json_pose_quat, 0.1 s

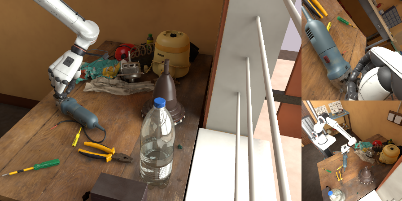R 510 75 825, -26 14 -96, -52 -85 1, 0, tips 24 55 154, 26 78 157, 10 61 95, -13 58 85, -31 58 77. Base. Camera 711 -999 1511, 14 81 -56, 99 -15 3
{"arm": {"position": [0.510, 0.075, 0.825], "rotation": [0.034, -0.952, 0.270, 0.144], "gripper": 0.000, "thumb": [0.024, 0.055, 0.154], "index": [0.026, 0.078, 0.157], "middle": [0.010, 0.061, 0.095], "ring": [-0.013, 0.058, 0.085], "little": [-0.031, 0.058, 0.077]}, "base": [0.000, 0.000, 0.000]}

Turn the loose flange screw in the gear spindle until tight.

{"arm": {"position": [0.509, 0.074, 0.825], "rotation": [0.011, -0.982, 0.117, 0.148], "thumb": [0.024, 0.053, 0.154], "index": [0.026, 0.080, 0.157], "ring": [-0.014, 0.058, 0.085], "little": [-0.030, 0.058, 0.077]}}
